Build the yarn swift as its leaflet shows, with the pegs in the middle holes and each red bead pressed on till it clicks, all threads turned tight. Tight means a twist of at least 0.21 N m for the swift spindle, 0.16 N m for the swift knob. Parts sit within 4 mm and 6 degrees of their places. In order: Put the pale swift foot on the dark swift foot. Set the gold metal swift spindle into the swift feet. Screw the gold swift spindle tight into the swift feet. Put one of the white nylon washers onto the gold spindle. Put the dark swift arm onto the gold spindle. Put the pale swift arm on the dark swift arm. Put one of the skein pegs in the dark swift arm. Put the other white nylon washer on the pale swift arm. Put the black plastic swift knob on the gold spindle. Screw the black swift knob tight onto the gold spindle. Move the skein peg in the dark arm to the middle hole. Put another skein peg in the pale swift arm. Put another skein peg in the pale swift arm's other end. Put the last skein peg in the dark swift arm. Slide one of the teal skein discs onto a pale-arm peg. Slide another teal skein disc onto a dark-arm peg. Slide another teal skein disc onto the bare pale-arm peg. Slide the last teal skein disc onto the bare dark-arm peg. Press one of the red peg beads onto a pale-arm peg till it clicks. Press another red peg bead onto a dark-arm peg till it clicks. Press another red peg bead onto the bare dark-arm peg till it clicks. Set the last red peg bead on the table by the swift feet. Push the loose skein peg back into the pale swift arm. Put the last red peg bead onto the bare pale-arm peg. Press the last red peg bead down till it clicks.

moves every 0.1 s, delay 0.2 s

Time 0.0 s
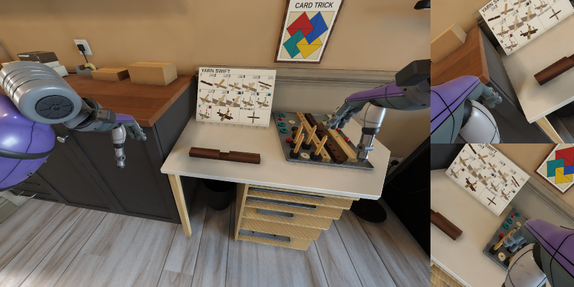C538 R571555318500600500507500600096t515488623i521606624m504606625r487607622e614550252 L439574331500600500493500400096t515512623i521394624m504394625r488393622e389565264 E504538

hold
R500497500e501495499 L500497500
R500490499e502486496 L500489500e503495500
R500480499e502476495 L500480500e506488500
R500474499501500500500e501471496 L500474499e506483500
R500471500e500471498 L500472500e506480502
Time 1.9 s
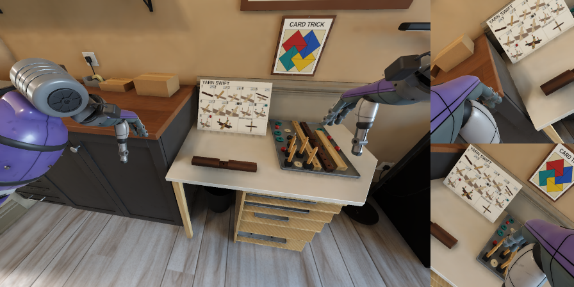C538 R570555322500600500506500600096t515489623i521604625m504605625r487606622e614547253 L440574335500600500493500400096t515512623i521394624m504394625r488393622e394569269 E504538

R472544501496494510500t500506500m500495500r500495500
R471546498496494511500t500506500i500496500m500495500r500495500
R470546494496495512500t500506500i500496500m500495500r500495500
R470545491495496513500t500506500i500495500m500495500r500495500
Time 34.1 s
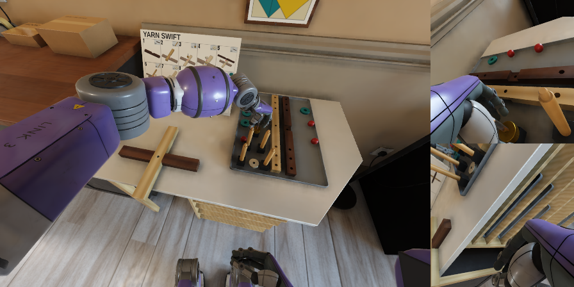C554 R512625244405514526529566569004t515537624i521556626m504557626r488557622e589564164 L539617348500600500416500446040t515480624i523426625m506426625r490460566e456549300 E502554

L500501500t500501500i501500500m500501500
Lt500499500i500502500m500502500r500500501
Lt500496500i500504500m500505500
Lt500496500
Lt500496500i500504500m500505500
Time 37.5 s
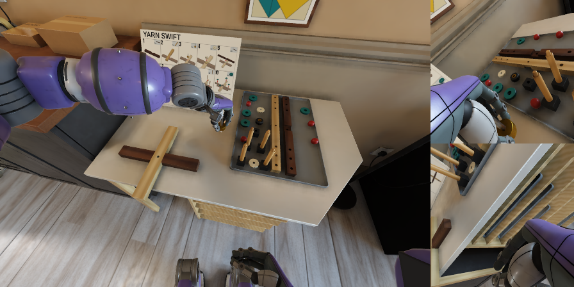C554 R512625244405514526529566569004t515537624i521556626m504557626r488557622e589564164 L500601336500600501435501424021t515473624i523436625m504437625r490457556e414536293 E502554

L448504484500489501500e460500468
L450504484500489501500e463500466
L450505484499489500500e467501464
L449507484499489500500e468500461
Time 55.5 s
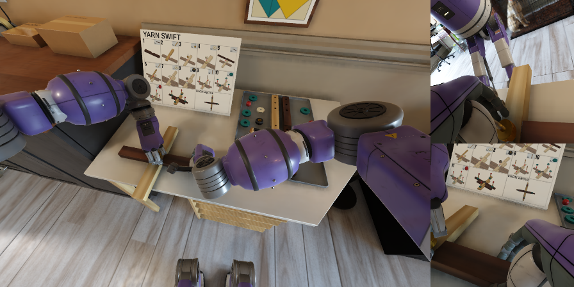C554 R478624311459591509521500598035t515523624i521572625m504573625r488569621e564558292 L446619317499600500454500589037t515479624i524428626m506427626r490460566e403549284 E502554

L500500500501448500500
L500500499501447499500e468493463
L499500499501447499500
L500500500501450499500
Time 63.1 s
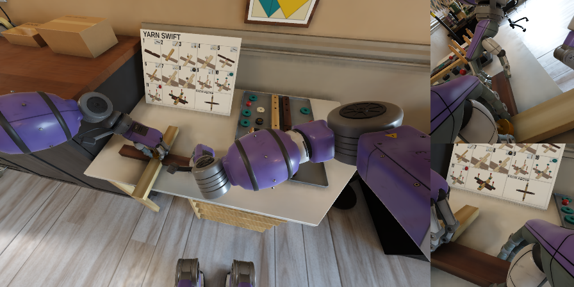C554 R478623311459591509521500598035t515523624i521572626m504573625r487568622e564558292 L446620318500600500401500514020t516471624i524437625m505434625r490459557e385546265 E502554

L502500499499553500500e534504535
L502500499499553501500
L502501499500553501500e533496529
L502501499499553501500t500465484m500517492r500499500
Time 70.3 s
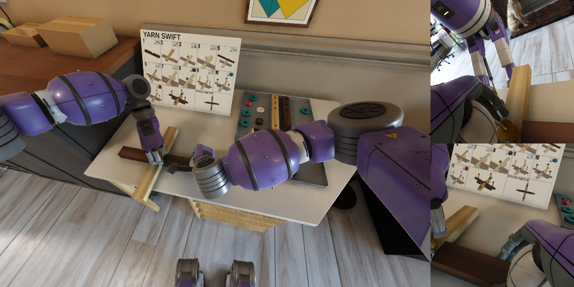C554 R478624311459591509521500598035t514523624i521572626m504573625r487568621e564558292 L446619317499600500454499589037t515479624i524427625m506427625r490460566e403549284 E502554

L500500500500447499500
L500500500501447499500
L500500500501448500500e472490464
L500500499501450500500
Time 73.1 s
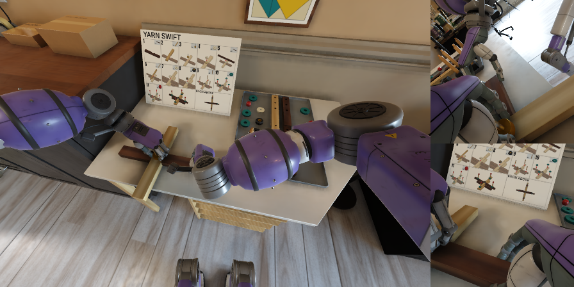C554 R478624311459591509521500598035t515523624i521572626m504572625r487568621e564558292 L446620318500600501404500529021t517471624i524436624m506434625r490458556e387548267 E502554

L502500499499554501500
L502500498500553501500e533496530
L502500498500553501500t499468486i498513496r500499499
L501500499500553501500
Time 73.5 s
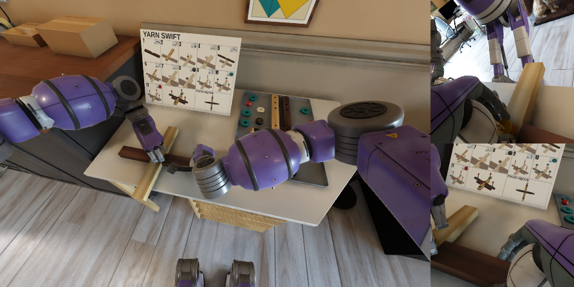C554 R478623311459591509521500598035t514522624i521572626m504573625r487568621e564558292 L446619318501600500450500586021t517471624i524436624m506434625r490458556e399550280 E502554

Rt503519495i499489497m501494498r501498500 L501500499499554501500t499483495i499507498m500508497e524497516
L501500499499553501500t500501500i500501500m500501500r500501501
L501500499500541501500i500499500m500499500
Rt504521494m500493498r501497499 L501500499500523501500t500501500i500499500m500499500e507496505
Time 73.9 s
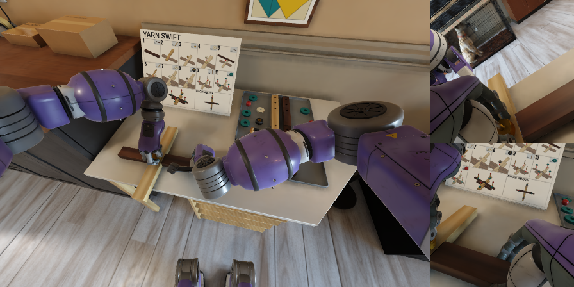C554 R478624311459591509521500598035t514522624i520572625m504573625r487568622e564558292 L446620318501600500521500598022t517471624i524435625m506434625r490457555e410548289 E502554

Rt504523494i500487497 Lt499501500i500498500m500498500
Rt504524493m500492498 L500501500500501501500t499502500i500498500m500497500
Lt498507500i499493500m500494500r500501503
L500500500500495500500t497506500i499493500m500496500r500501505
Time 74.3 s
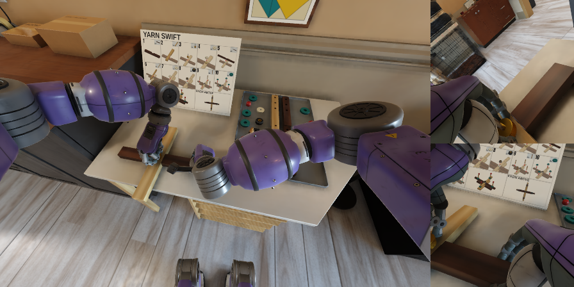C554 R478624311459591509521500598035t515523624i521572625m504573625r488568622e564558292 L446620317500600500548500588027t518474624i524433625m506432625r490458557e413546291 E502554

L499499500500477500500t498504500i500496500r500501505
Ri499487497 L499499499500459500500r500501506
L499499499500450500500t499499500i500501500e482504488
Rt503523494m500493498 L499499499500448500500r500500503
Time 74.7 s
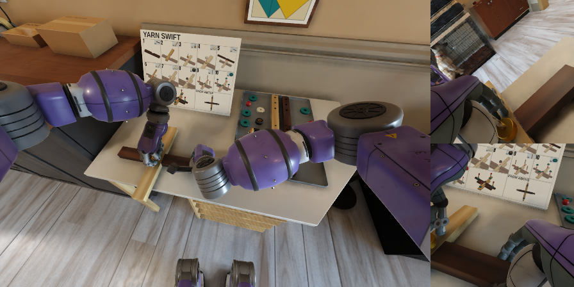C554 R478624311459591509521500598035t515523624i521572625m504573625r488568622e563558292 L446620317500600500529500596038t516480624i524426625m506428625r490459562e412547291 E502554

L500499499500448500500r500500502
Rt503522494i500488497 L500500499500447500500e470501477
L500500500500448500500
Rt503521494 L499500500500448499500
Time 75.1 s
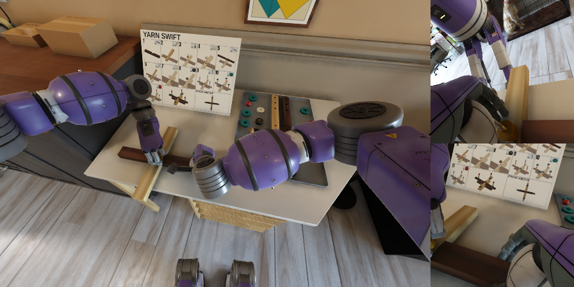C554 R478624311459591509521500598035t515523624i520572625m504573625r488568622e564558292 L446619317499600500457500590037t515479624i523427625m506428625r490460566e404549284 E502554

L500500500501448499500e467496465
L500500499501447499500
L500500499501448500500
L500500499500449500500e476490466
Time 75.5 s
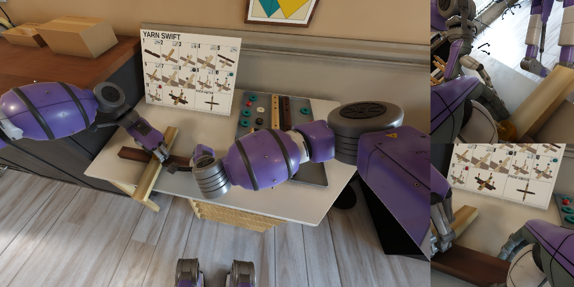C554 R478624311459591509521500598035t515522624i521572625m504573625r488568622e564558292 L446619317499600500407499537037t515479624i523427625m506428625r490460566e391548272 E502554

L500500500501453499500
L500500500501458499500
L501500499501462500500
L501500499501464500500
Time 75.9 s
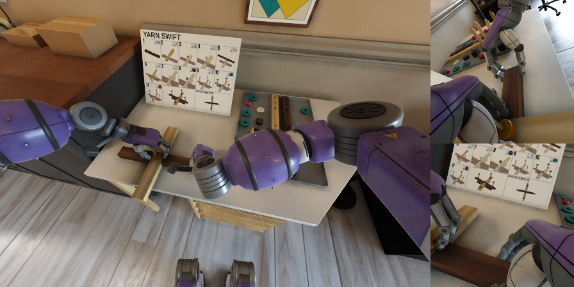C554 R478624311459591509521500598035t515522624i521572625m504573625r488568622e564558292 L446619317499600499405499468037t515479624i523427625m506428625r490460566e381544259 E502554

L502500499501464499500t500496500i500503500m500504500e495506486
L501500499500463499500t500491500i500508500m500510500e498516487
L500500500500462500500t500488500i500511500m500512500
L500499501501470500500t500489500i500511500m500502500
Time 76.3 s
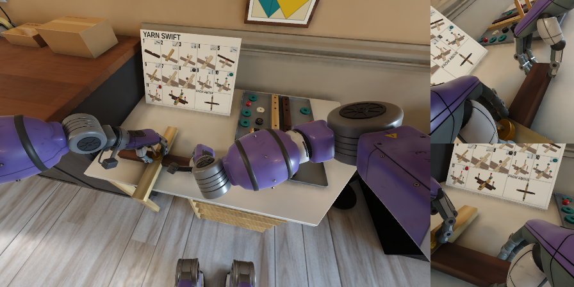C554 R478624311459591509521500598035t515522624i521572625m504573625r488568622e564558292 L446620317500600499433499426033t515477624i523429625m506430625r490460566e378544253 E502554

L500499501501485500500t501494498i500500499m500505497r500500499
Lt503480492i499505497m499512494r500500497
Lt504475490i498507497m499514494
L500500500500510500500i498509497r500500497
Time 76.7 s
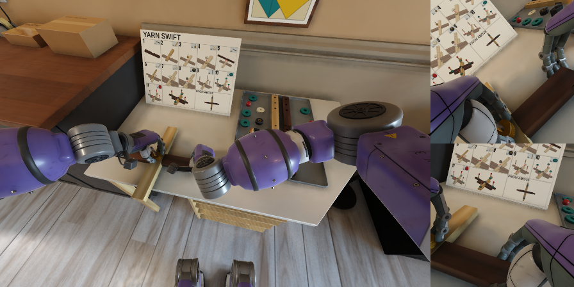C554 R478624311459591509521500598035t515522624i521572625m504572625r488568622e564558292 L446619317500600500461500408024t514472625i524435625m506432626r490460566e379549251 E502554

L500501499500526500500t502476492i498510497m500516494r500500497
L500501499500536500500i499511497e499482507
L500501500500537500500t501475491i499512497r500500497
L500501500500534500500t502470488i498513496m499518493r500500497
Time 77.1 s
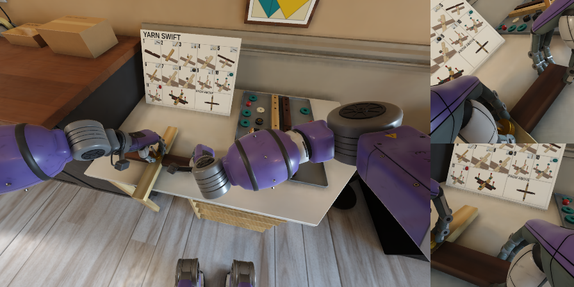C554 R478624311459591509521500598035t515522624i521572625m504572625r488568621e564558292 L446620317500600500441500419022t516471624i523435624m506433625r490460562e378548251 E502554

Rt503522494 L500501500499535500500t502466485i498514495m499519492
L500501500499538500500r500499497
L501501500500541500500
L501501500500545500500e516508526
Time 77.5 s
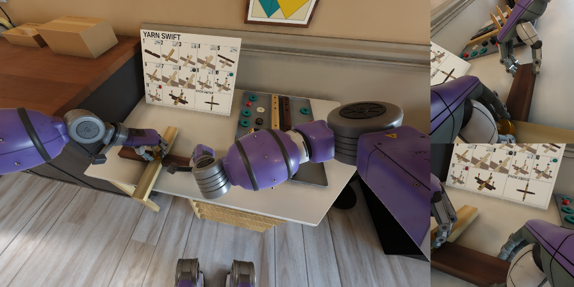C554 R478624311459591509521500598035t515522624i521572625m504572625r488568621e564558292 L446620317499600500409499458021t517471624i524436624m505434625r490460558e379543256 E502554

L501501500499551500500t501466485r500499499
L501501500499553500500
L502501499499553500500e530507536
L502501499499553500500r500499499
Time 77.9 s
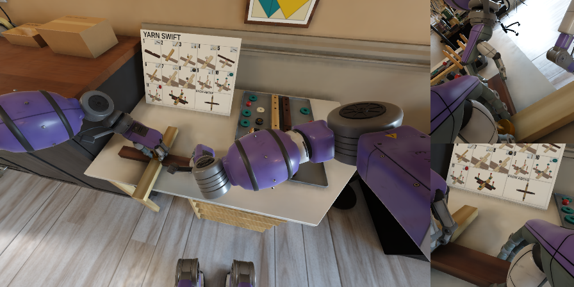C554 R478624311459591509521500598035t515522624i521572625m504572625r488568621e564558292 L445620317500600500402500522021t517471624i524436624m506434625r490458556e385547266 E502554

L502501499499553501500
L502501499500553501500e533499531
L502501499500553501500
L502501499499552501500e529495522
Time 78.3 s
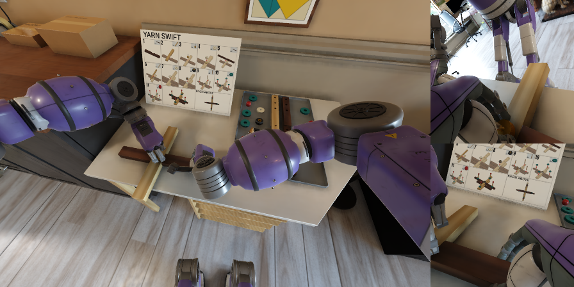C554 R478624311459591509521500598035t515522624i521572625m504572625r488568621e564558292 L445620317500600501444500583021t517471624i524437624m506434625r490457555e398549279 E502554

L502501498499554501500t499475491i498509497m500513495
L501501498499554501500t499492498i499503499m500504499
L501501498500549501500t500501500i500499500m500499500e515494510
L501501499500530501500t499501500i500499500
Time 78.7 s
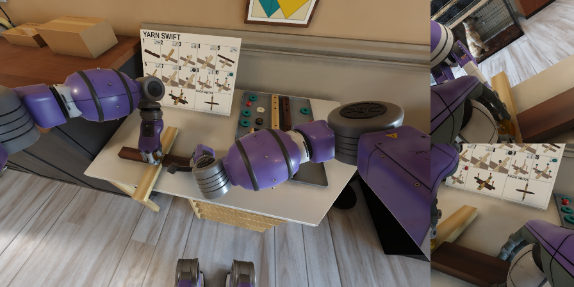C554 R478624311459591509521500598035t515522624i521572625m504572625r488568621e564558292 L446620317501600500515499599021t517472624i524436624m506435625r490457555e409547288 E502554

Lt499501500i500498500m500497500
Lt499501500i500498500m500497500
Lt499506499i500494500m500494500r500501502
Lt497507500i500493501r500501505
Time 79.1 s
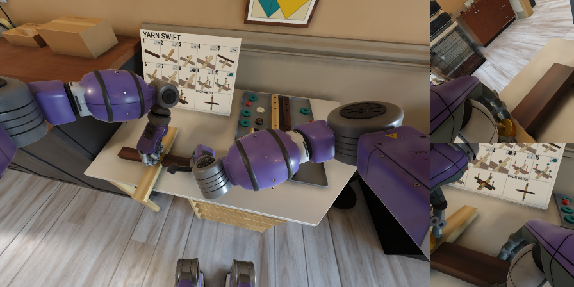C554 R478624311459591509521500598035t515522624i521572625m504572625r488568621e564558292 L446620317500600500548500588026t518474625i524433625m506433625r490457555e413545291 E502554

L500499499500485500500t497505500r500501506
L500499499500465500500t498501500i500499500r500501505
L499499500500452500500r500501505
L499499500500449500500r500501505e480503487
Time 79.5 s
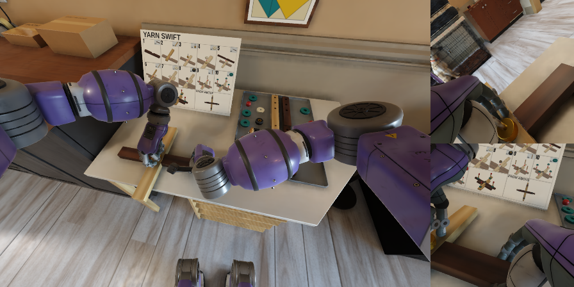C554 R478624311459591509521500598035t515522624i521572625m504572625r488568621e563558292 L446620317500600500535500594039t515481624i524427625m506427625r490458560e412546291 E502554

L499499500500448500500m501500500
L500499500500448500500
L500500500500448499500e470500476
L500500500500447499500
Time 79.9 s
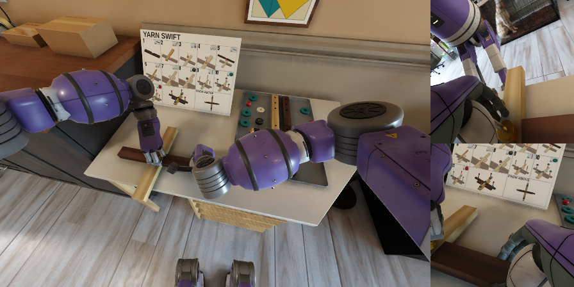C554 R478624311459591509521500598035t515522624i521572625m504572625r488568621e564558292 L446619317499600500464500593037t515480624i524428625m506427625r490460566e405548286 E502554

L500500500500448500500
L499500499500448500500e469494466
L499500500501448499500
L500500500501449499500
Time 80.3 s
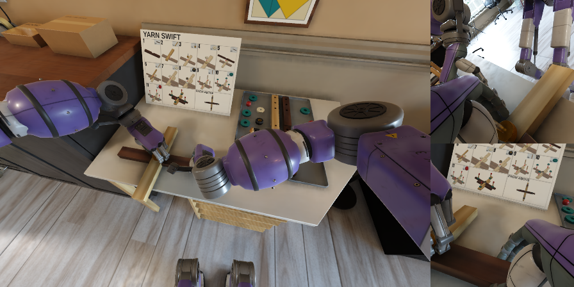C554 R478624311459591509521500598035t515522624i521572625m504572625r488568621e564558292 L446619317499600499410499543037t515480624i524428625m507427625r490460566e392548274 E502554

L500500499501452500500
L500500499501458500500
L500500499501461500500
L501500500501464499500
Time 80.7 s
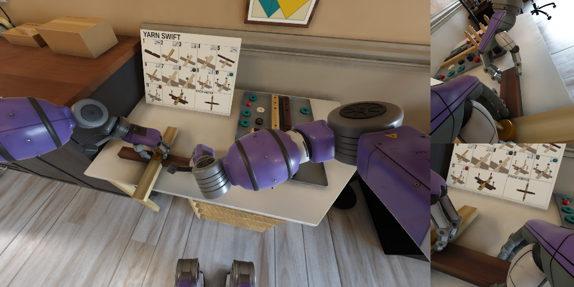C554 R478624311459591509521500598035t515522624i521572625m504572625r488568621e564558292 L446619317499600499403499475037t515480624i524428625m507427625r490460566e382544261 E502554

L502499500501466499500i499499500m500501500
L502500499500465499500t500495500i499505500m500506500e497510488
L501500500500463500500t500489500i500510500m500512500e499519489
L499500500501464500500t500489501i500510501m500512500
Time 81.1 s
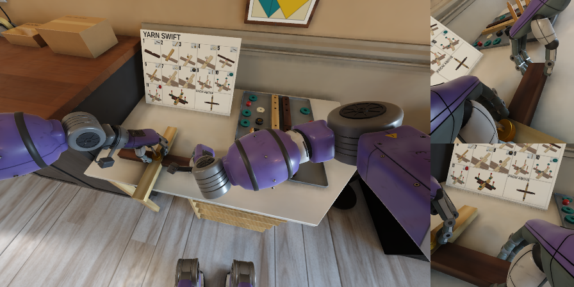C554 R478624311459591509521500598035t515522624i521572625m504572625r488568621e564558292 L446619317499600500428499431037t515480624i524428625m507428625r490460566e378543254 E502554

L499500501501476500500t500490500i500510500m500500499
Lt501495498i499500499m499506497
Lt502481493i498506497m499512494r500500497
L499501500500503500500t504469486i497512494m499519492
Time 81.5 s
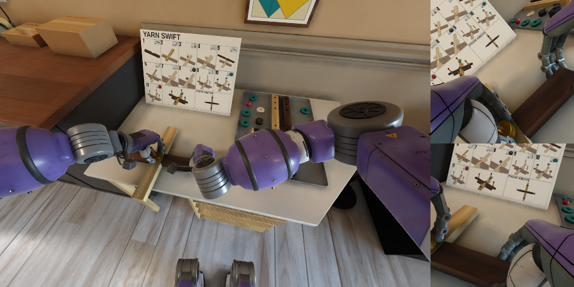C554 R478624311459591509521500598035t515522624i521572625m504572625r488568621e563558292 L446619317500600500461500408024t515473625i524437626m507432626r490460566e378548251 E502554

L500501500500516500500t502475491i498511497m499515494r500500497
L500501500500530500500t502478492i499509497r500500497
L500501500500537500500t501478492r500500497
L499501500500537500500t501474490i499511496m499516494r500500497
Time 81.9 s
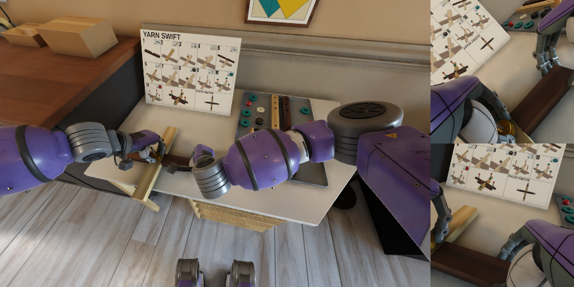C554 R478624311459591509521500598035t515522624i521572625m504572625r488568621e564558292 L446619317500600500449500414021t516471624i523436625m506434625r490460563e378548251 E502554

L499501501500537500500t501470488i498513496m499517493r500500497
L500501501500539500500t501468486i498513495m500518492
L500501501500541500500r500499497
L501501500500544500500t500469486
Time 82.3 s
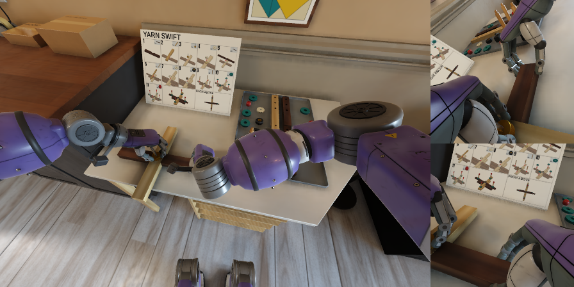C554 R478624311459591509521500598035t515522624i521572625m504572625r488568621e563558292 L446619317500600500412500452020t517471624i523437624m505434625r490459559e379546254 E502554

L501500500499537500500
L502500500499519500500r500499499
hold
L501500499500501500500
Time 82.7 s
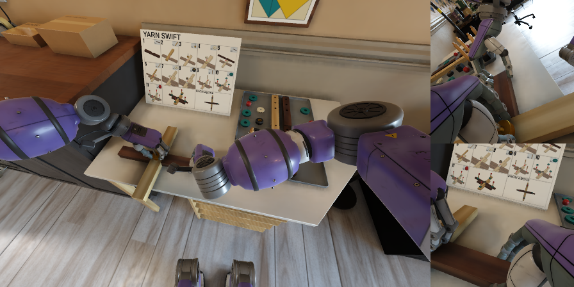C554 R478624311459591509521500598035t515522624i521572625m504572625r488568621e564558292 L446619317500600500400500503021t517471624i523437624m507435625r490458557e383549261 E502554

hold
Lt499468487m499517493r500499500
hold
L501500500499504500500
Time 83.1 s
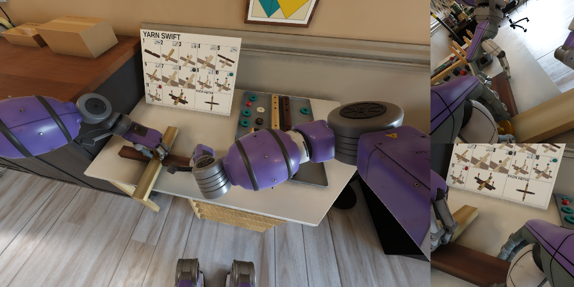C554 R478624311459591509521500598035t515522624i521572625m504572625r488568621e564558292 L446619317500600501400500505021t517471623i523437624m507435625r490458556e384550262 E502554

L501500500499512500500
L501500501500513500500
L501500501500508500500
hold
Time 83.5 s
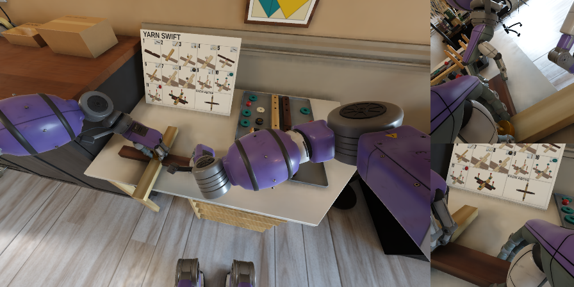C554 R478624311459591509521500598035t515522624i521572625m504572625r488568621e564558292 L446619317500600500401500515021t516472624i523437624m507434625r490457556e385550264 E502554

hold
L502500500500508501500
L502500501500515501500
L501500501500512500500t499468486
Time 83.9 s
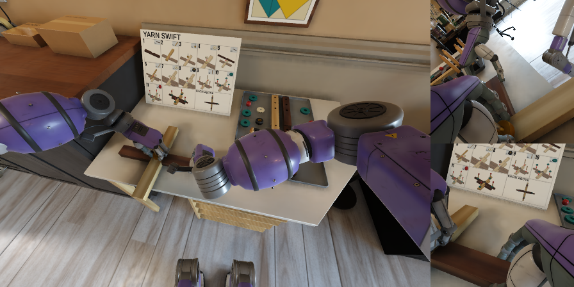C554 R478624311459591509521500598035t515522624i521572625m504572625r488568621e564558292 L446619317501600500402501519021t516471624i523437624m507434625r490457556e386551265 E502554

L501500500499505500500
R499500500
hold
L502500500500501500500e501497503
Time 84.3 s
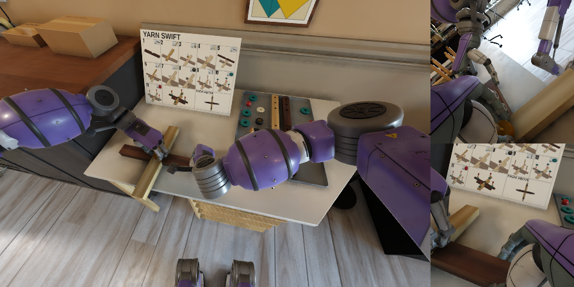C554 R478624311459591509521500598035t516522624i521572625m504572625r488568621e564558292 L446619318500600500405500532021t515471623i523438624m507434625r490457556e389552268 E502554

L501500500500508500500
L501500500500514501500i499511496
L502500500499511501500
hold
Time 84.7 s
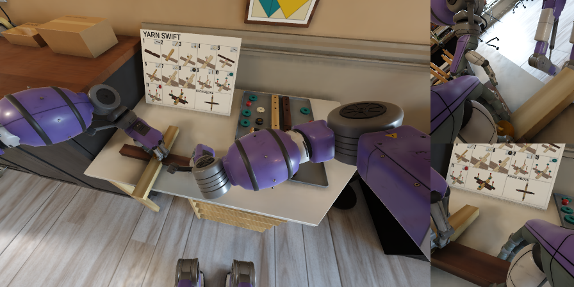C554 R478624311459591509521500598035t516522624i521572625m504572625r488568621e564558292 L446619318501600500408500539021t514472623i523438624m507434625r490457556e389551269 E502554

L502500500500501500500
L502500500500501500500
hold
hold
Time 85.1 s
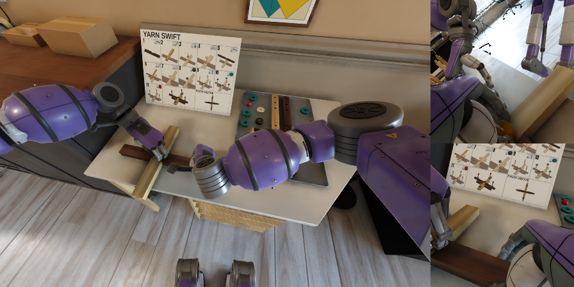C554 R478624311459591509521500598035t516522624i521572625m504572625r488568621e564558292 L446619318500600500411500545021t514472623i524438624m507434625r490457556e391551271 E502554

L502500499500508500500
L502500499500514500500
Rt501523494m501493498r499498499 L502500500500512501500
hold
hold
